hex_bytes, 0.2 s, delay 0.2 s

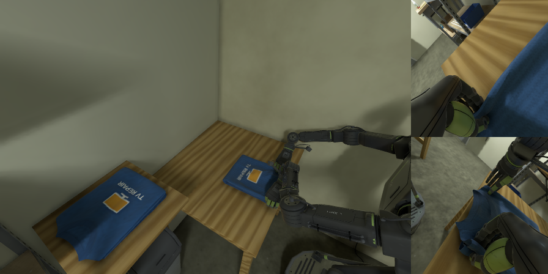R 455 925 841, -6 100 -7, -56 -10 -82, 13, tips 15 32 124, 21 60 126, 4 60 125, -12 60 122, -28 61 109. L 326 925 636, 5 100 6, 75 -8 65, 11, tips 15 -31 124, 21 -57 126, 4 -59 126, -12 -59 122, -28 -61 109. Base. Camera 1745, -1 60 80, 100 2 0

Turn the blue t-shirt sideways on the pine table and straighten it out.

805820801800800800FFF80081F8038007DE80C7F47DF8058007DA8018007D280180081E80A800800800FE68027E180080181A7FC8008258038008268017FE82E801800800800
